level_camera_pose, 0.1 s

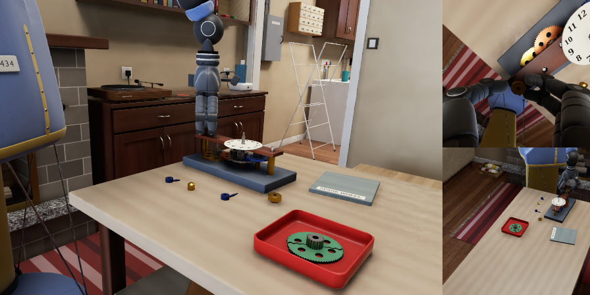R -33 194 887, 1 100 1, 4 1 -100, 27, tips 0 -25 158, 15 24 160, -15 24 160. Camera 278, 1 26 97, 100 -4 0
R492548472501600501504501400027t500500500i500500500m500500500

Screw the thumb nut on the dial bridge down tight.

R492548472501600501504501400024t500503500i500497500m500498500
